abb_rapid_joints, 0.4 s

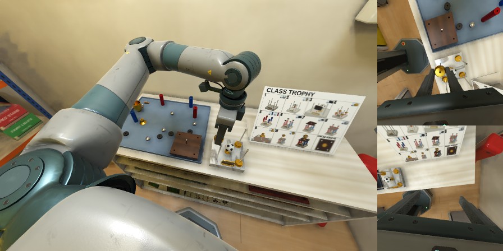R joints 118 59 -93 105 -70 106 -131, 527 -373 355, 0 0 -100, 0 -100 0, 128. L joints 94 26 -82 128 -81 96 20, 431 63 206, 0 0 -100, 99 12 0, 36. Torso joints 678. Head 28 49. Camera 125 35 601, 58 31 -75, 47 -88 0
T_ROB_R: MoveAbsJ [118.4,59.2,-93.1,105.3,-69.9,106.5,-131.4], vmax, fine, tool0;
T_ROB_R: g_MoveTo 128.0;
T_ROB_L: MoveAbsJ [94.4,25.9,-81.8,127.9,-80.9,95.6,19.6], vmax, fine, tool0;
T_ROB_L: g_MoveTo 36.4;
Set_torso [678.4];
Set_head [27.8,48.7];

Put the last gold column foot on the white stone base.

T_ROB_L: MoveAbsJ [92.9,23.9,-83.1,126.9,-83.3,94.9,20.4], vmax, fine, tool0;
T_ROB_L: g_MoveTo 26.5;
